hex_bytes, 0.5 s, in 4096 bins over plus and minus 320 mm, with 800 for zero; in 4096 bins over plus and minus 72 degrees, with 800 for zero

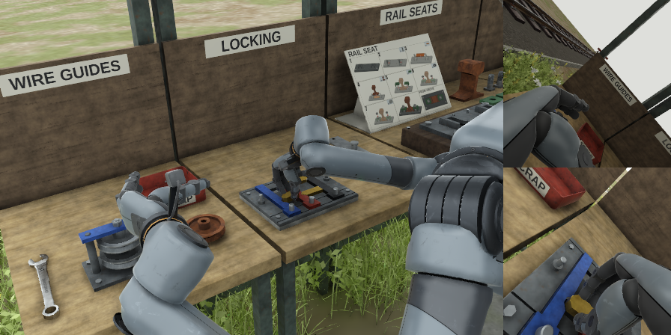R 65 616 1087, 12 99 6, -55 2 83, 17, tips 17 31 123, 25 65 124, 6 64 124, -13 42 57. L -153 356 669, 29 11 95, 96 -10 -28, 96, tips 17 13 122, 29 -106 124, 6 -107 125, -18 -107 121. Base. Camera 663, -2 44 90, 100 6 0

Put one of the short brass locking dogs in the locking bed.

7FD8008307EC8C87FFF8D800800800800800800800800800800800800800800800800800800000800800800800800800800800800800800800800800800
